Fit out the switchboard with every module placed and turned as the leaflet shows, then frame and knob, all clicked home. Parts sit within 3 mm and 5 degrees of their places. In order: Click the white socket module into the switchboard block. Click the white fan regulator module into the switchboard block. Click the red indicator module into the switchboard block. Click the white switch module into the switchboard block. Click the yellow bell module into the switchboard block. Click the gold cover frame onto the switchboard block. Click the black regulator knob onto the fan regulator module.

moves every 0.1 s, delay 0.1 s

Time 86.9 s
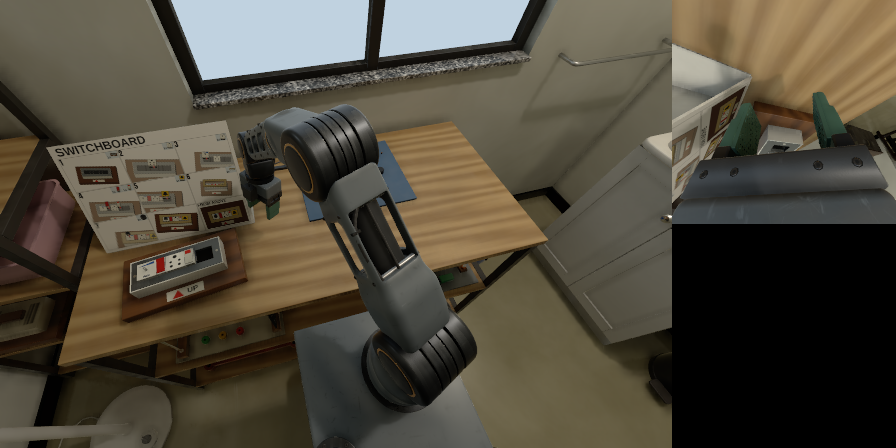C555 R454657371493599487586500449061e500563319

R534503562512475495500
R530503564512476496500
R526504565512476498500
R524505565512477499500
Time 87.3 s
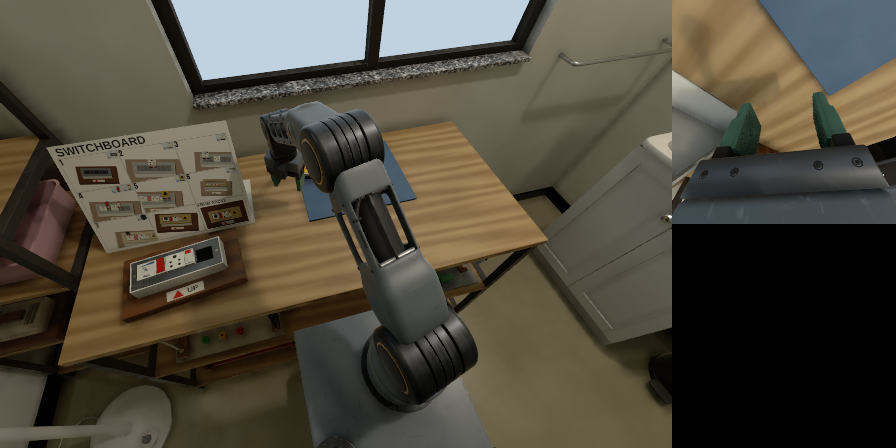C555 R468658397501600502598500482061e504573329

R521507559509483499500
R518509549506489499500
R512511534503494500500
R506510519
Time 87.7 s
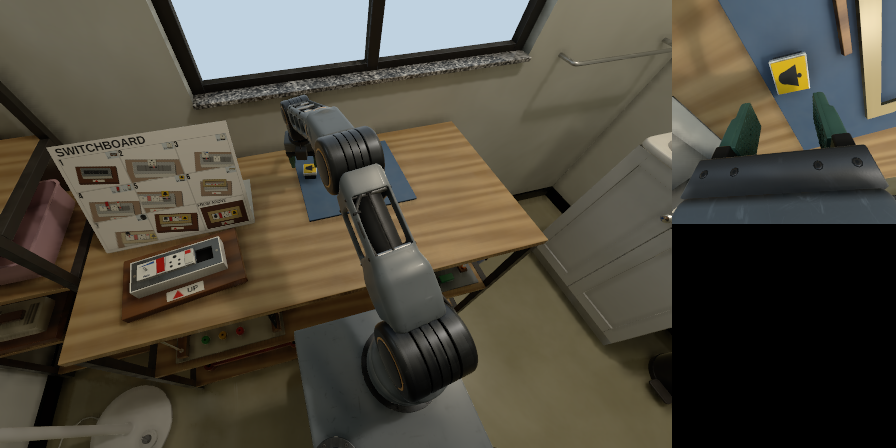C555 R477661419500599513600500504061e507587337

R502507508
R500503503501500500500
hold
hold
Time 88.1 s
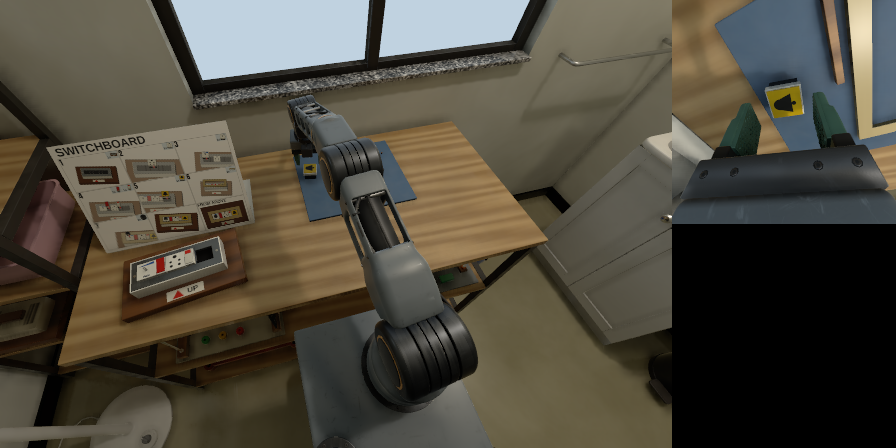C555 R478663422499599513600500505061e507591339

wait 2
R499500500
hold
R499500500
hold
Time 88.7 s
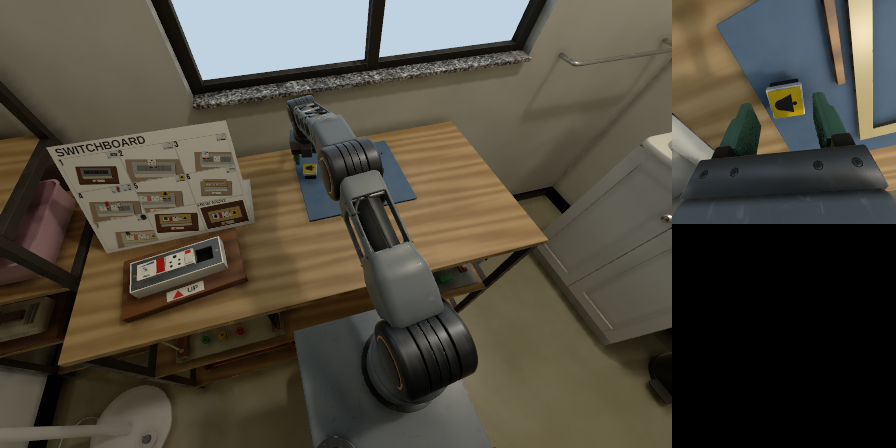C555 R477663422499599514600500505061e507591339

hold
R501509499
R501517498500499500500
R501519498
R501515499
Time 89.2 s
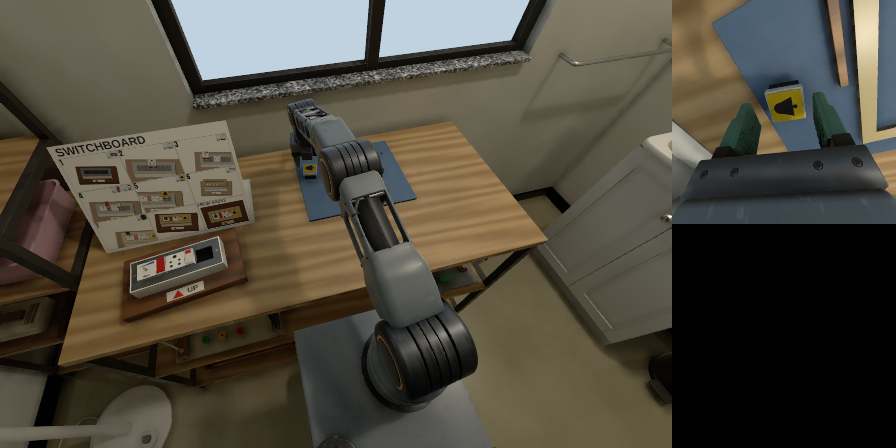C555 R478668422499599514600500506061e506592339

R500511500
R500508500
R500504500
hold
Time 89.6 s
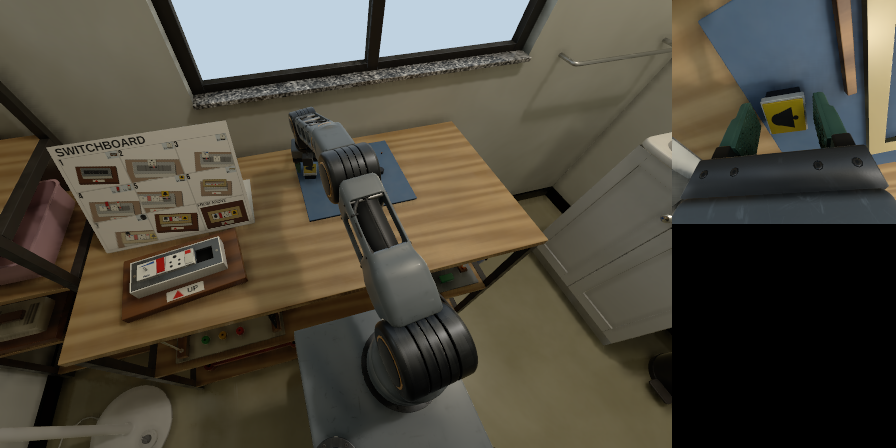C555 R478672422499599514600500506061e506594340

hold
R500500500500500500475
hold
hold
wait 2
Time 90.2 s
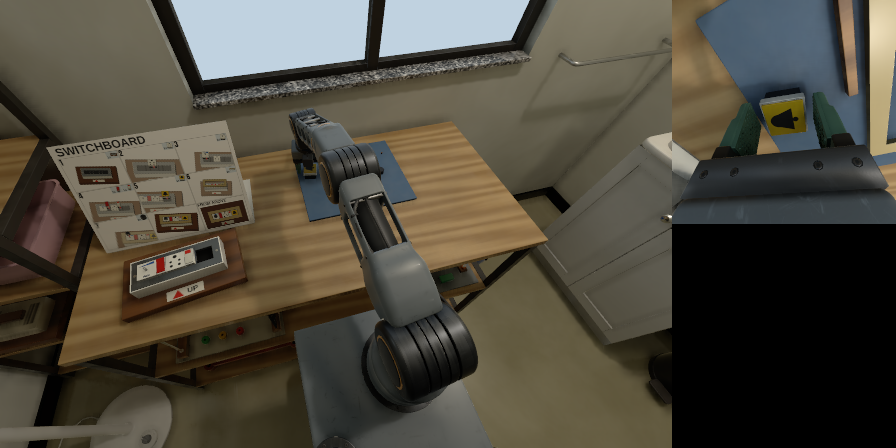C555 R478672422499599514600500506054e506594340

hold
hold
hold
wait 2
R501493498
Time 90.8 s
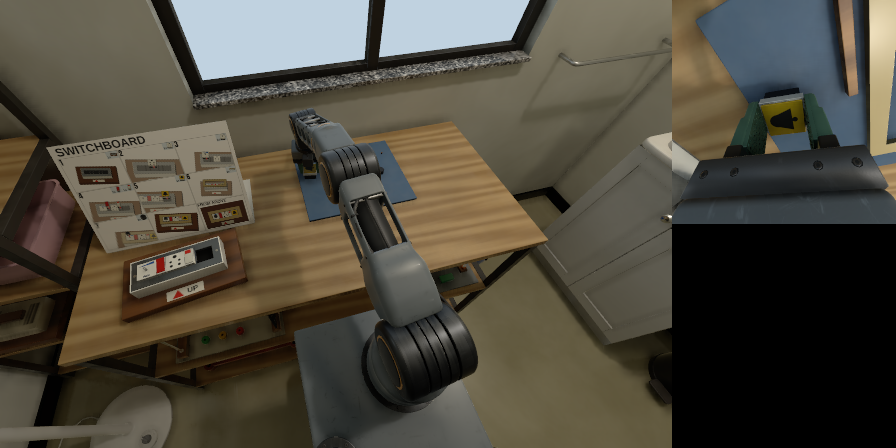C555 R478672422499599514600500506044e506594340

R501484496
R499470489500501500500
R495462480500504500500
R488461471500509500500
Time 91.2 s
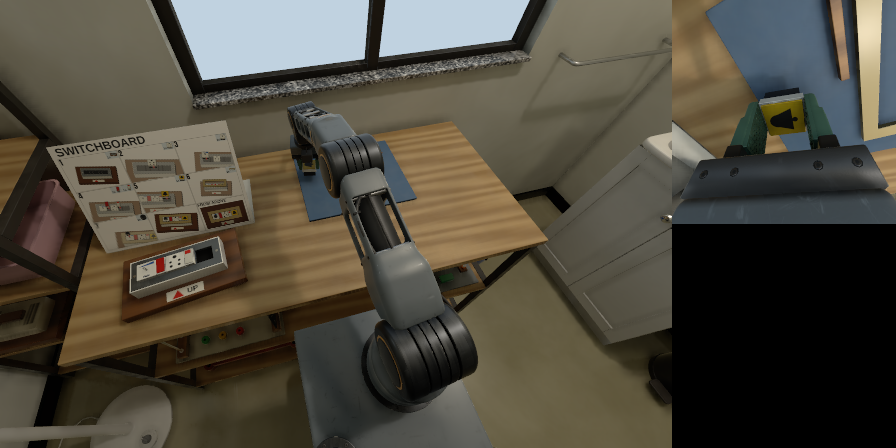C555 R477662417500599514600500503044e507583336

R482467465499514500500
R474476458499519500500
R468483453500522500500
R463490449500524500500
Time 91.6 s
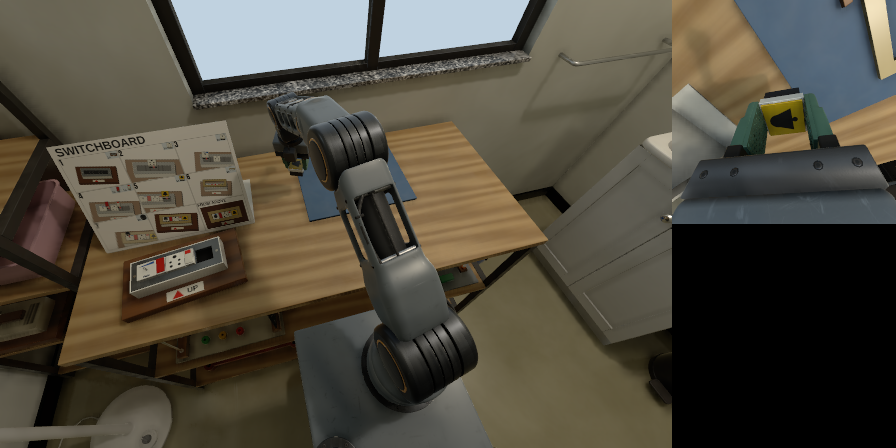C555 R467651400503599514598500478044e503568324

R461495449499524500500
R461498449499524500500
R460499449499525500500
R460499448500525500500
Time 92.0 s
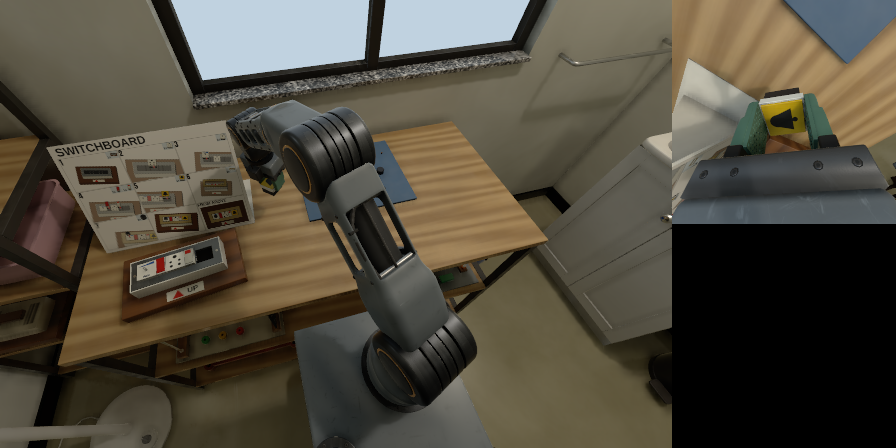C555 R450649379507599511584500446044e496562314

R460499448500525500500
R461498449500524500500
R460499449499524500500
R460500449499524500500
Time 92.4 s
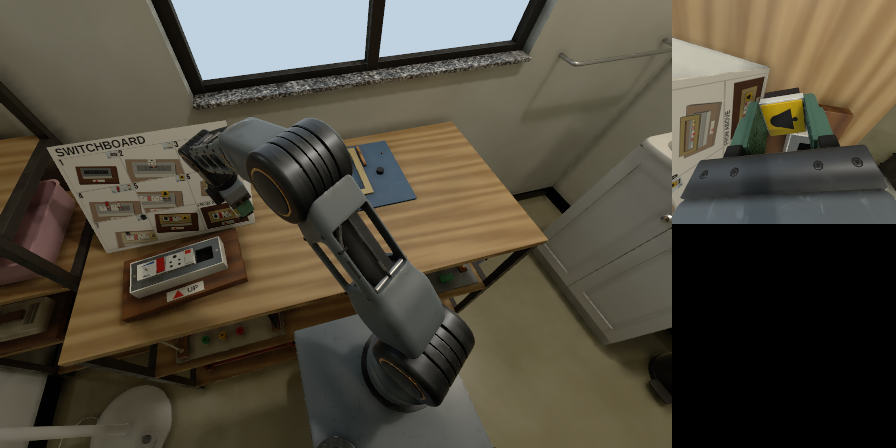C555 R434649357511599508560500420044e488561305

R460501451500523500500
R464503456500517500500
R470505463500510500500
R479506476500505501500
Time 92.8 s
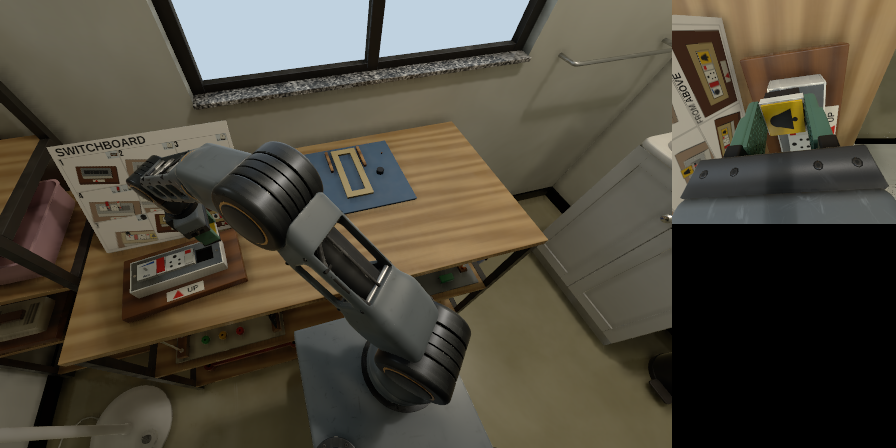C555 R419650338513599505538499408044e480564298

R487506487
R494504495
hold
hold
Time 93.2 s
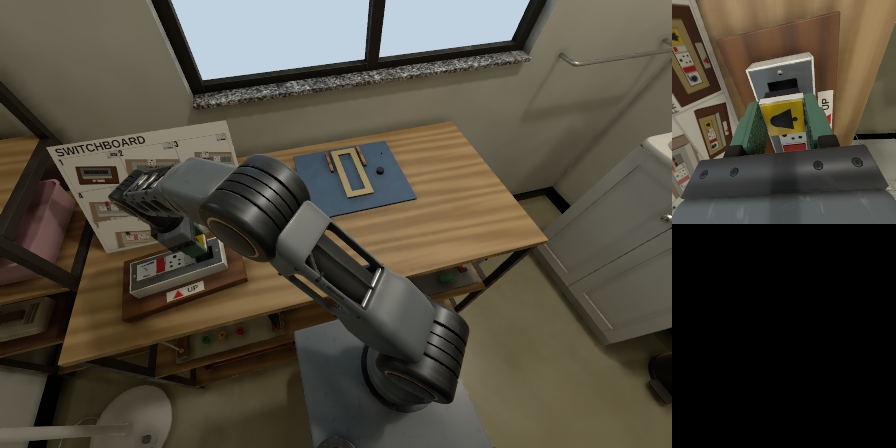C555 R415651334513599505537500407044e478566297

R501500501
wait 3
R501500501
hold
hold
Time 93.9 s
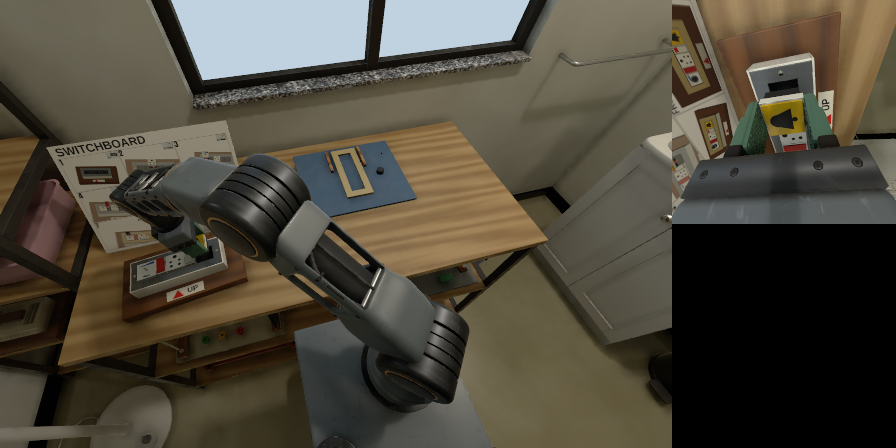C555 R415652335512599505537500407044e478566297

hold
R495499498500500499500
R489499495
R487499494500499499500
R488499495
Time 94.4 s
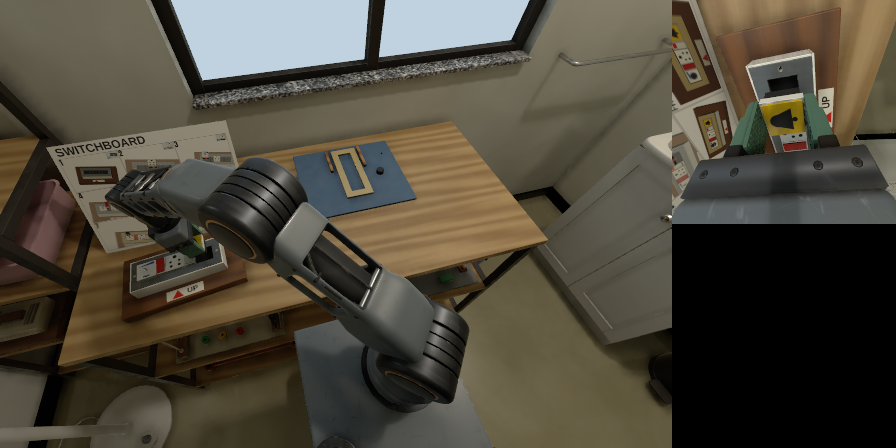C555 R413651333514599505537499407044e476568296

hold
R498500499
hold
hold
hold
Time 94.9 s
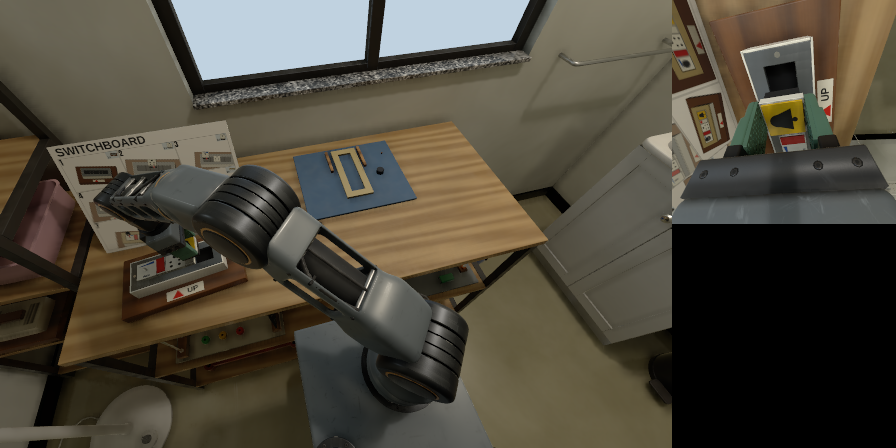C555 R410651332514599505537499407044e475569296

R502500501
R504501502500500499500
R506501503
R506501503
R506500502
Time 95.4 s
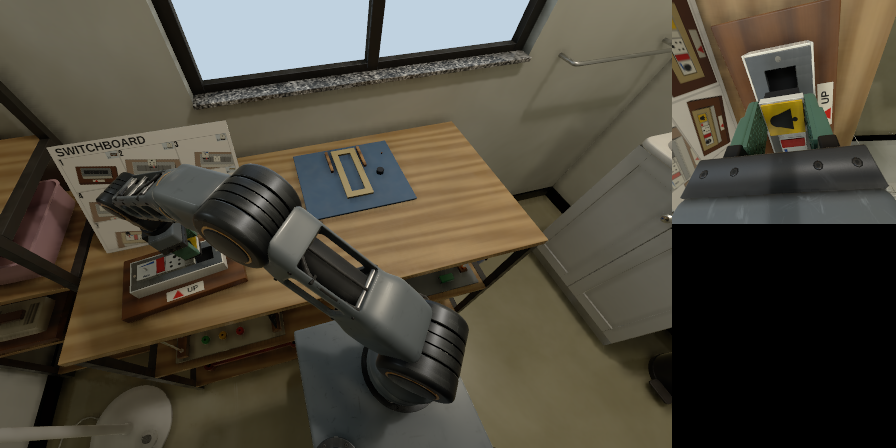C555 R412652333515599505537499407044e476569297

R506501502
R505501502
R505501502
R505502502
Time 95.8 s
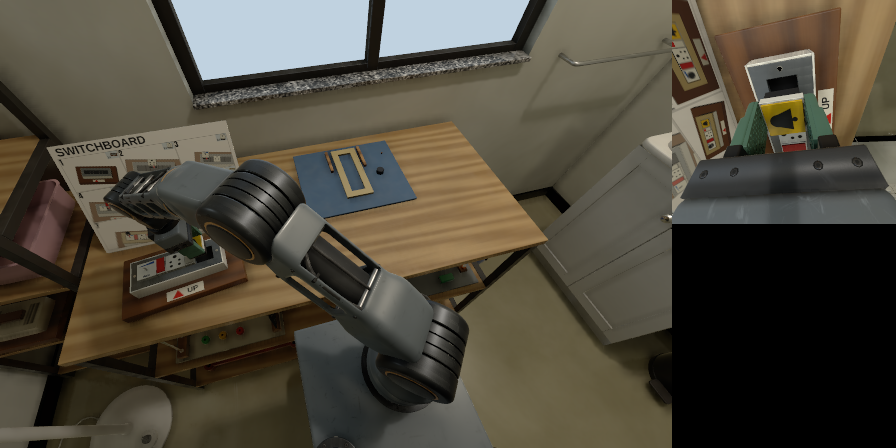C555 R414652334515599505537499407044e476568297

R503503501
R501504501
R500505500
R500505500
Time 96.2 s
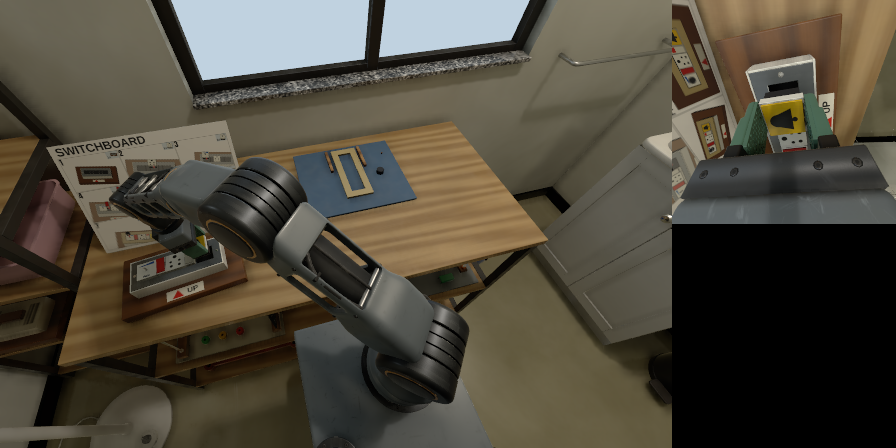C555 R415654335515599505537499407044e477568297

R500506500
R500506500
R501506500
R501505500
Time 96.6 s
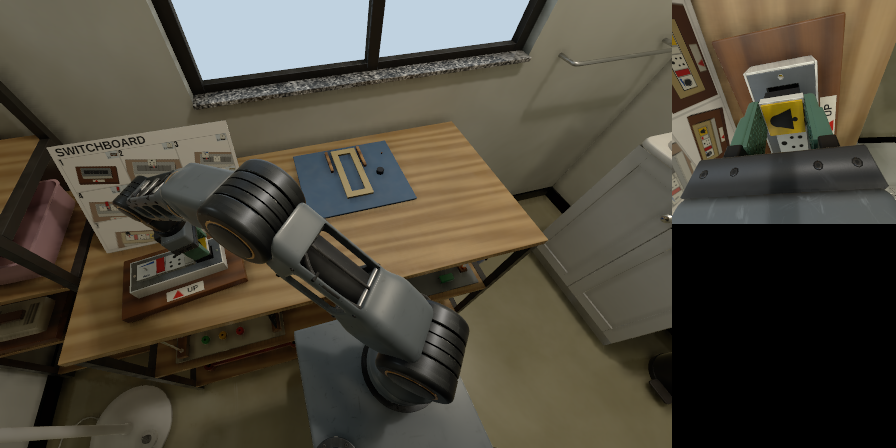C555 R415656335515599505537499407044e476568298

R500505500
R500505500
R500505500
R500505500
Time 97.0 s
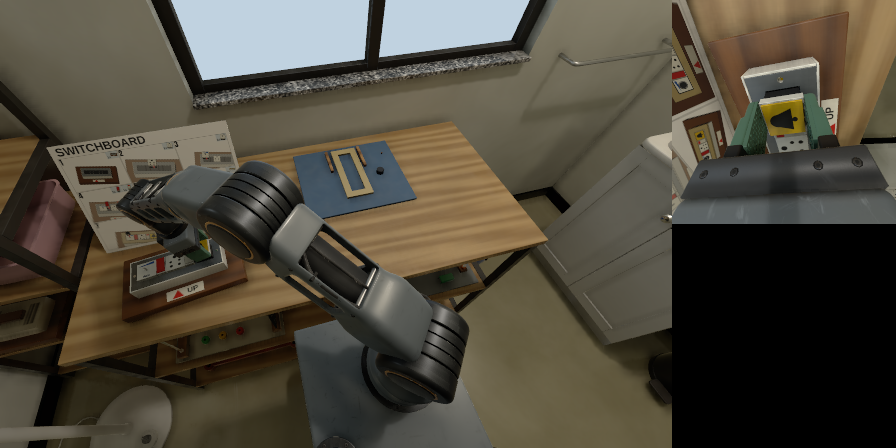C555 R415658335515599505537499407044e476569298

R500505500
R500505500
R500506500
R500506500
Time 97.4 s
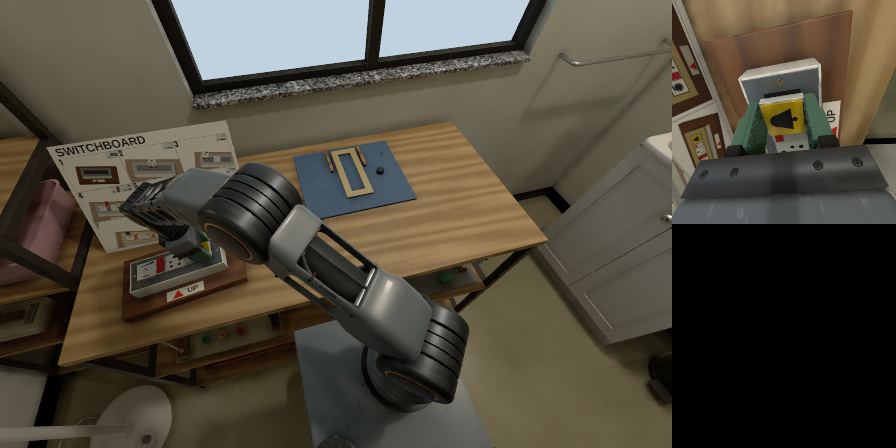C555 R415660335515599505537499407044e475570298

R500505500
R500505500
R500506500
R500508500
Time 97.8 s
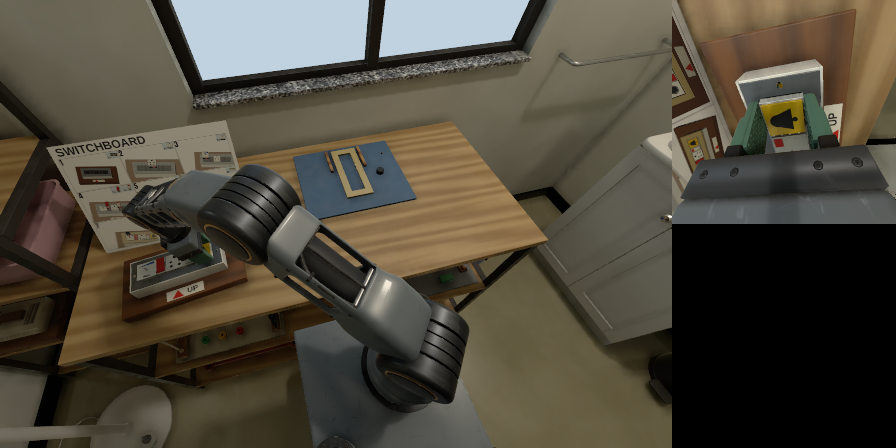C555 R415662335514599505537499407044e474571299

R500510500
R500512500
R500515500
R500517500
R500519500
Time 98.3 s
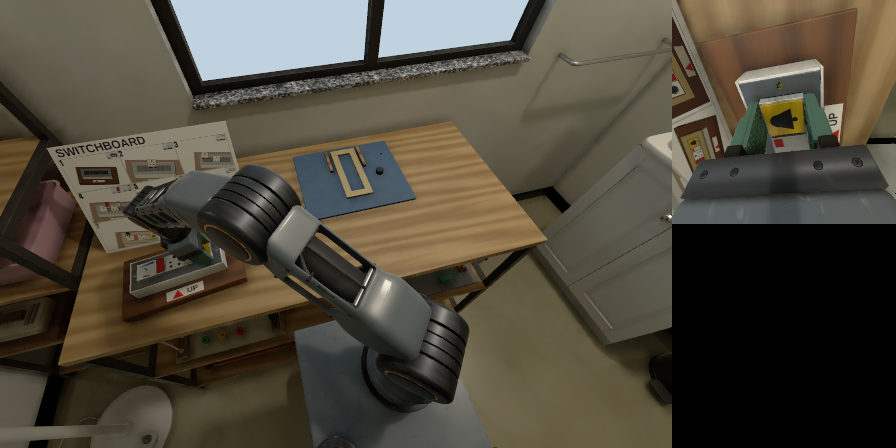C555 R414663335514599505537500407044e473571299

R500520500
hold
R499502500
hold
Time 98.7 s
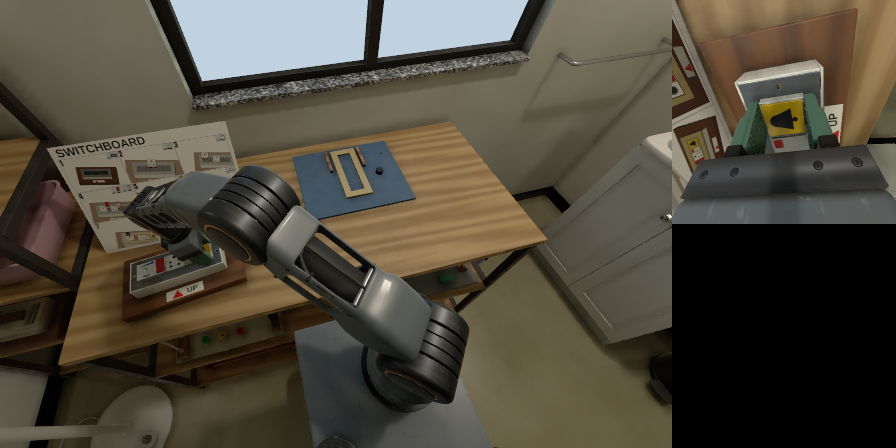C555 R415662335513599505537499407044e474571299

hold
hold
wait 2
R499501500
R499500500500500499512
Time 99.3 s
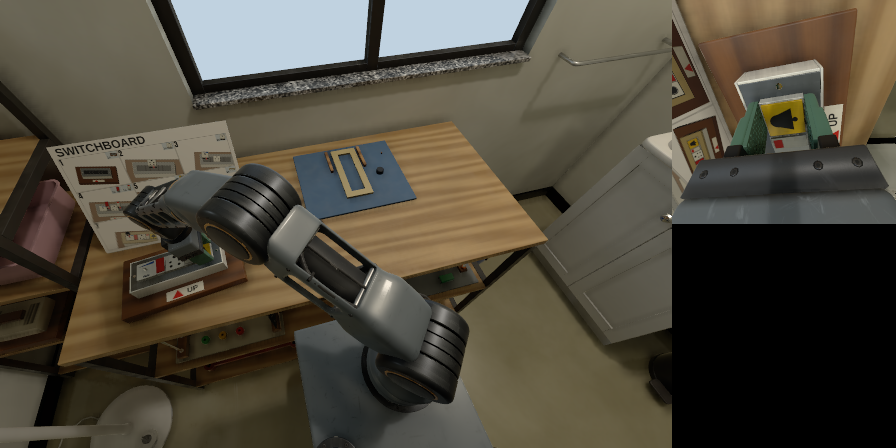C555 R415662335514599505537499407044e474571298

hold
hold
hold
hold
hold
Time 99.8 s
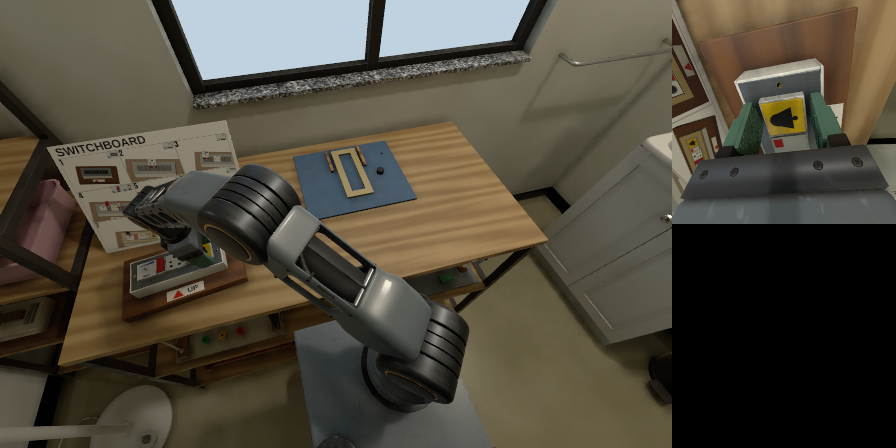C555 R415662335514599505537499407056e474571298

R500499500
R501494500
R502489501500500500538
R509487506
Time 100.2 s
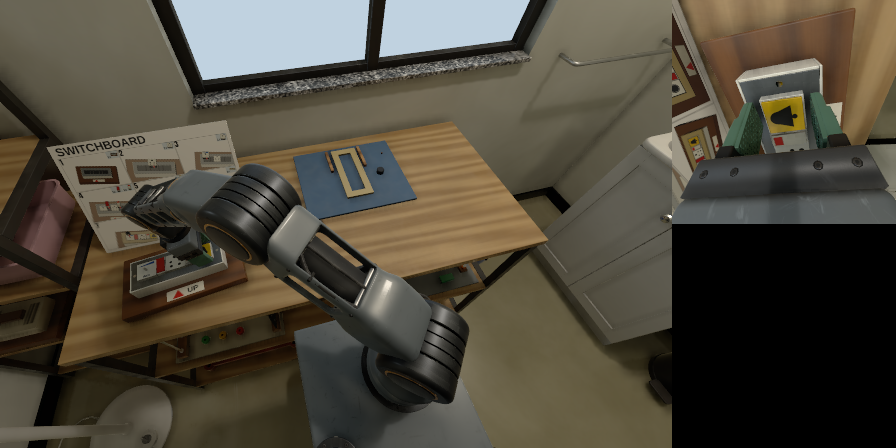C555 R415660335514599505537499407056e475570298

R519489514499499500500
R533493525499494500500
R544497533500488500500
R550500538500482500500
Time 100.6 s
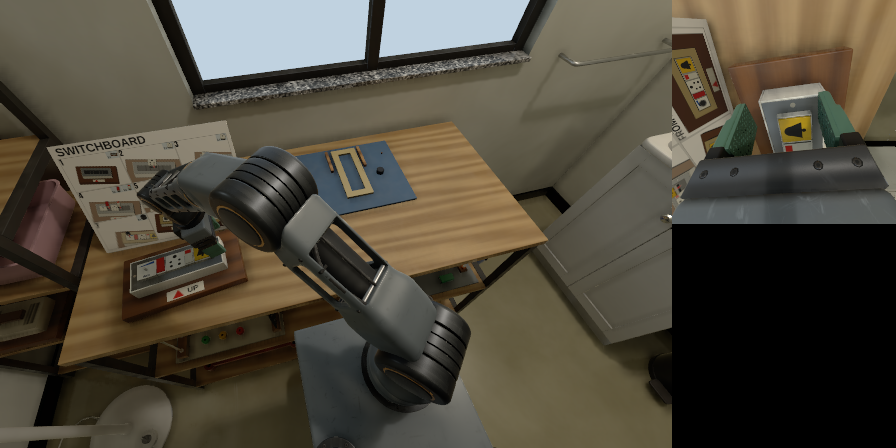C555 R425657342514599505543498410076e480566300

R552502539500477500500
R552504539500475500500
R552504539500475500500
R552504539500475500500
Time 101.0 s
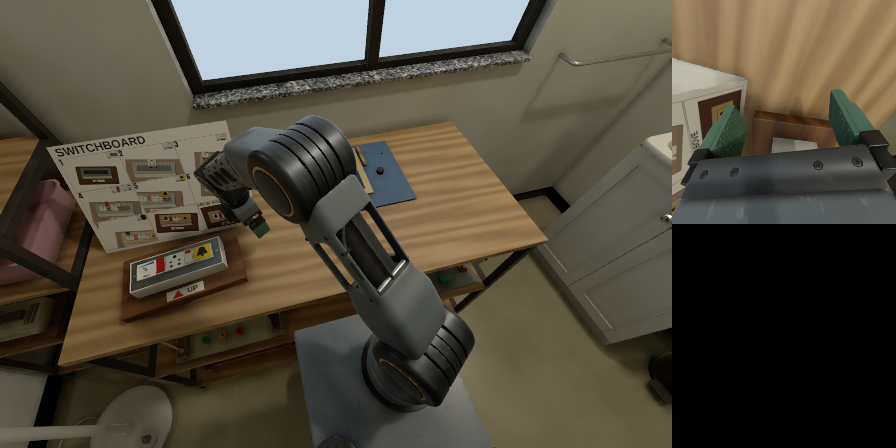C555 R450658361510599510573499431094e494558307

R552504539500474500500
R552504540500474500500
R552504539500474500500
R551505539500474500500
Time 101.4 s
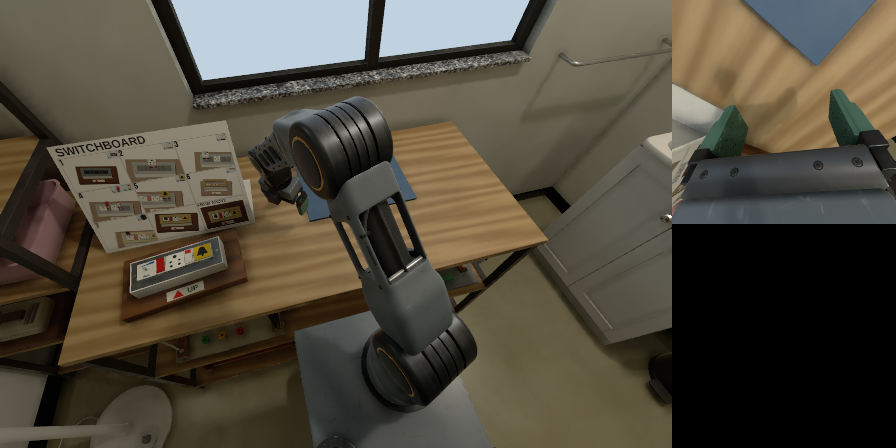C555 R471660377505599513593500463094e504557314

R551504539500474500500
R551504539500474500500
R552504539500474500500
R552506539500475500500
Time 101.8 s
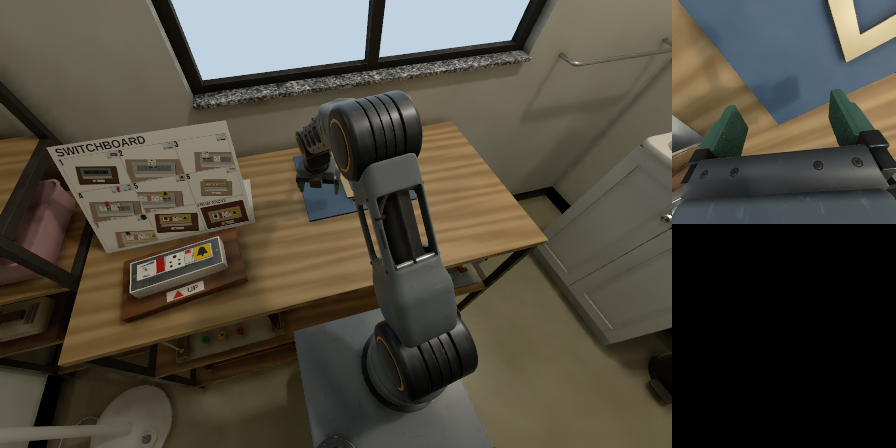C555 R493662394500599513600500499094e515560323

R550507538500477500500
R545509534500483500500
R538510528500490499500
R525510519501496499500
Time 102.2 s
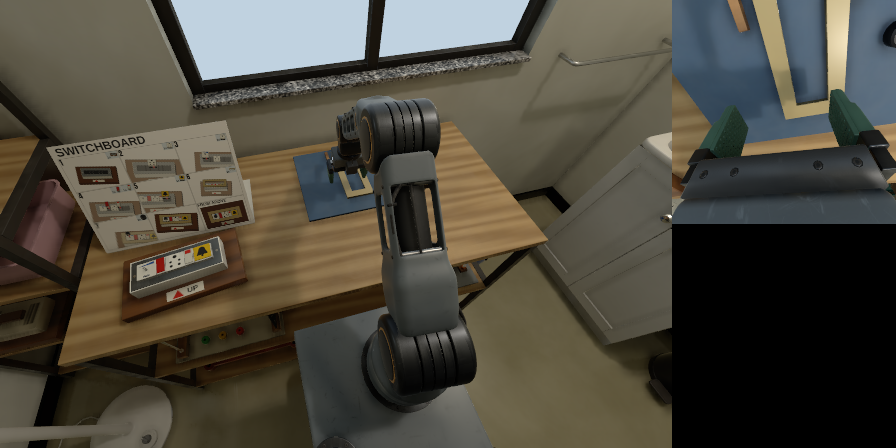C555 R511665407497599513597500523094e522566330

R513509510
R505506504
R502503501500500500500
hold
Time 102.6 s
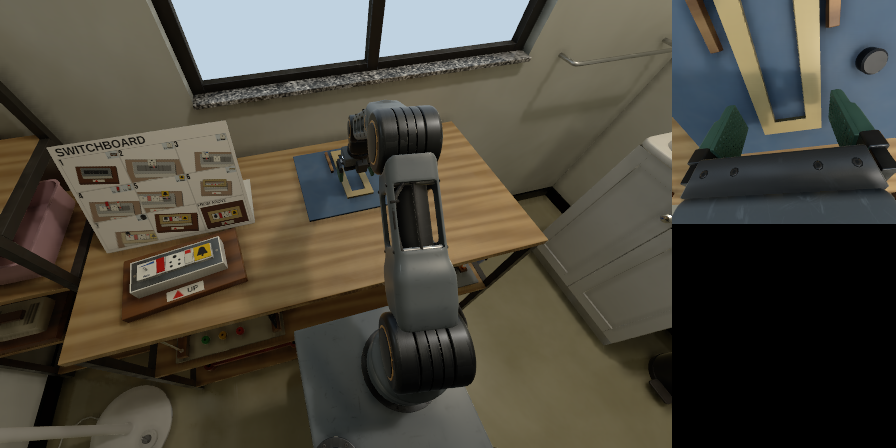C555 R516668411497599513597500525094e526571334

hold
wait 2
R497504509
R495508518
R495511522
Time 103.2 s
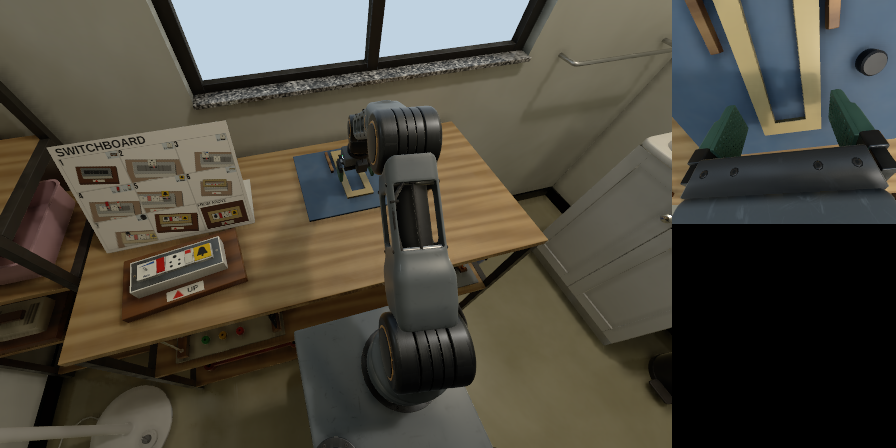C555 R515669414497599513597500525094e525575336

R496510520
R497510513
R499511505
R500510500
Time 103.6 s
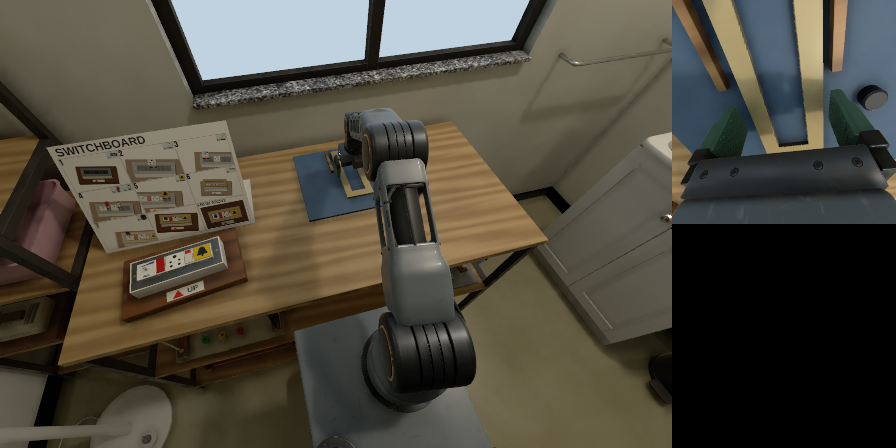C555 R514674420497599513597500525094e524583340

R500508500
R500506500
R500504500
hold
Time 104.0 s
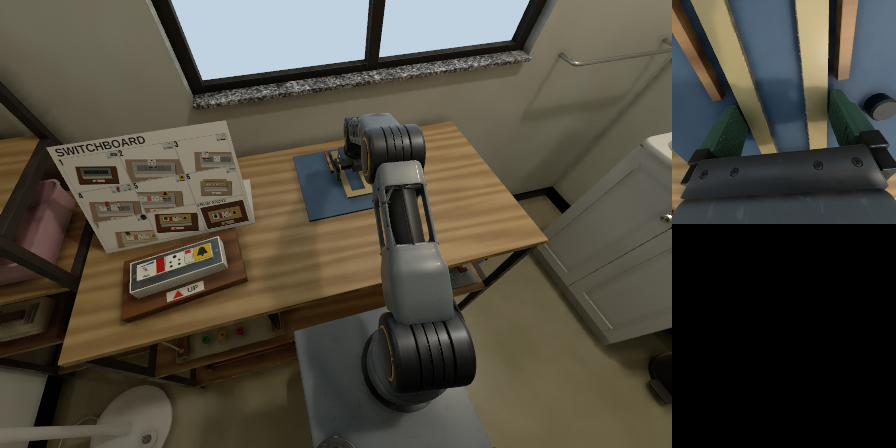C555 R514677420497599513597500525094e524584341

hold
R500500500500500500487
hold
hold
hold
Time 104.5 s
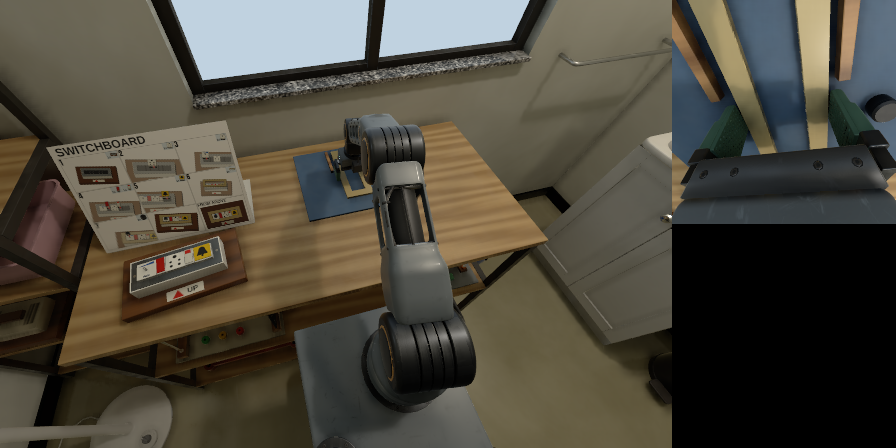C555 R514677420497599513597500525090e524584341

hold
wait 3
R500492500
R499484498
R496478488
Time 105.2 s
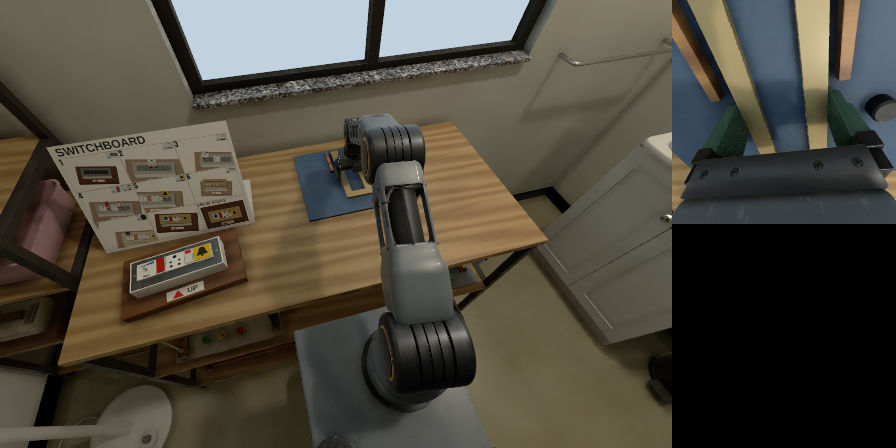C555 R514675420497599513597500525089e524582340

R490477475
R483478459500499500500
R478482446500498500500
R476487439500493500500
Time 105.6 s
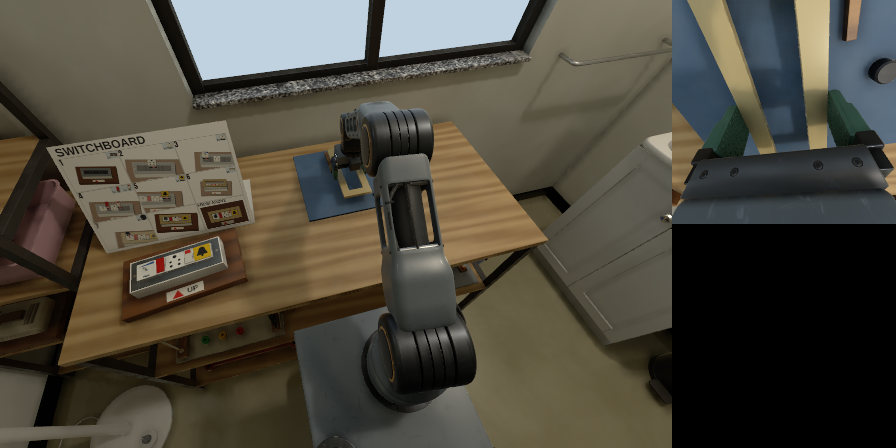C555 R509666408497599514597500526089e522566329

R475491437499486500500
R475494438499480500500
R474495438499476500500
R472495439499474500500
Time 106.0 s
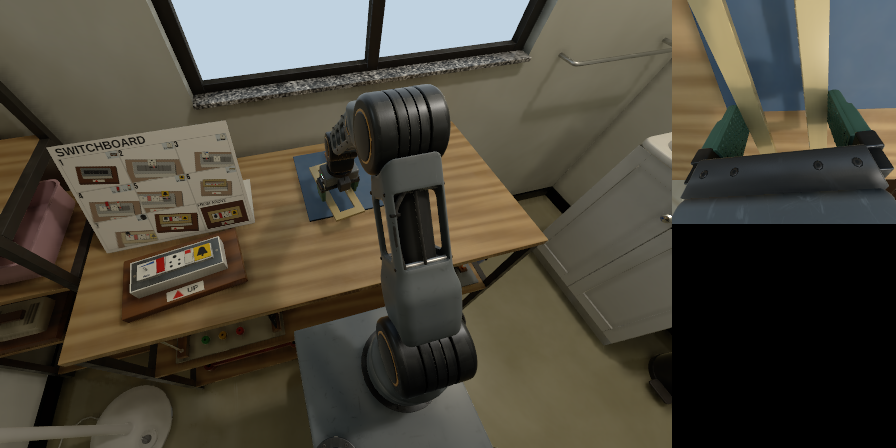C555 R500662385495599513591499542089e519554318

R470495440499473501500
R465495444499473501500
R459494448499473500500
R452494454499473500500
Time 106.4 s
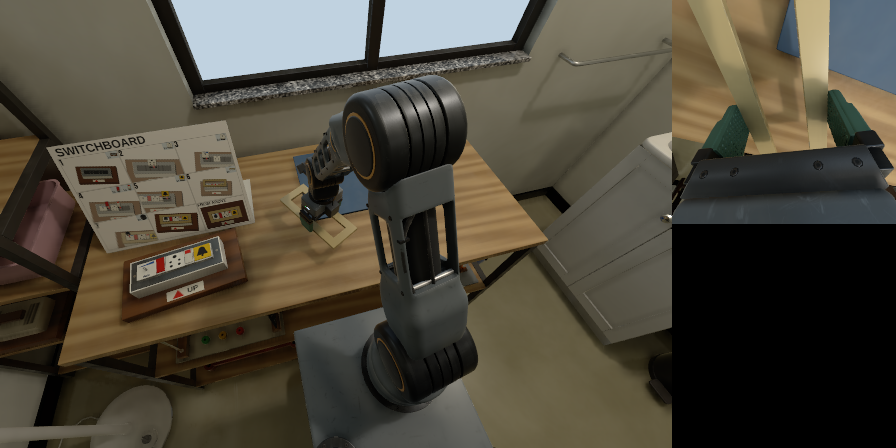C555 R485660357490599509565499576089e515545302

R447494460499473500500
R442494468500473501500
R438494474500473501500
R436494481499473500500
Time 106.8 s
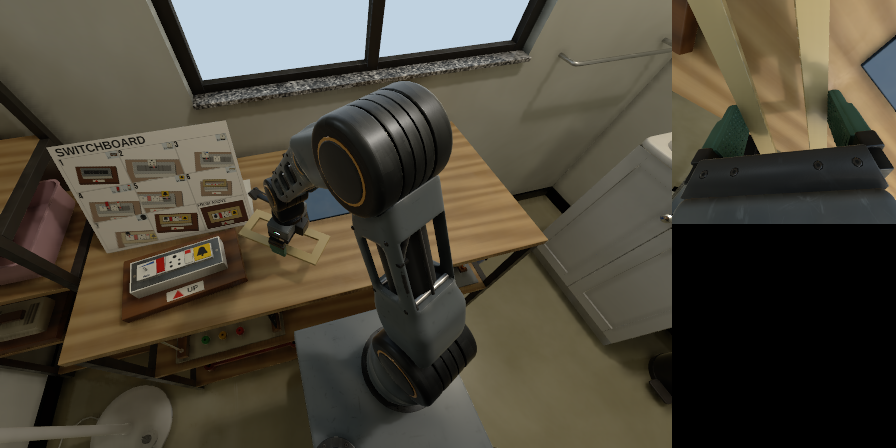C555 R463657342487599505531499595089e507545296

R434494486499473500500
R433494488500473501500
R433494488500473501500
R433495489500475501500
